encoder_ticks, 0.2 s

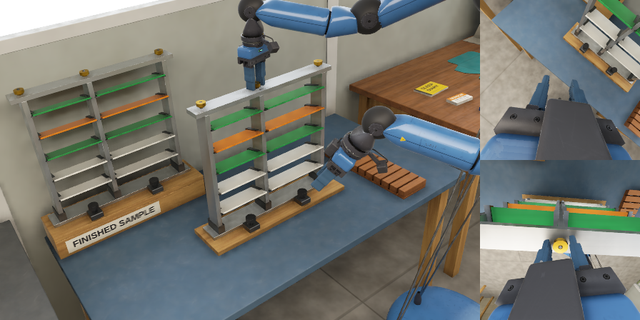R joints -18 58 45 0 -102 33, 696 -21 491, 0 0 -100, -26 -96 -1, 37. L joints 3 -24 129 0 -69 -2, 414 231 362, 59 3 -81, 2 -100 -2, 42. Torso joints 839. Base. Camera 117 1239 1074, 39 -76 -52, -90 -42 -7
1849,2708,2555,2050,885,2422,37,2077,1775,3515,2046,1266,2029,42,839,0,0,2048

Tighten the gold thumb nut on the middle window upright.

1849,2710,2549,2051,887,2120,37,2077,1775,3515,2046,1266,2030,42,839,0,0,2048
